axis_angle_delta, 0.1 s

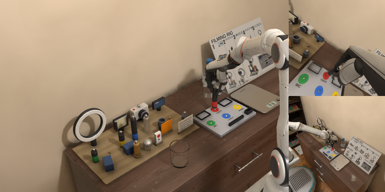R 619 -263 929, 0 0 -100, 100 1 0, 8, tips 21 46 176, 22 86 178, 10 64 89, -14 61 79, -31 60 72. Base. Camera -320 829 1862, 67 -49 -55, -62 -78 -7

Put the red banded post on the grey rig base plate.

position: -0.1 0.0 -0.2; gripper: 0.0; thumb: 0.3 2.1 -0.7; index: 0.4 -2.0 -0.7; middle: 0.0 0.0 0.0; ring: 0.0 0.0 0.0; little: 0.1 0.0 0.0
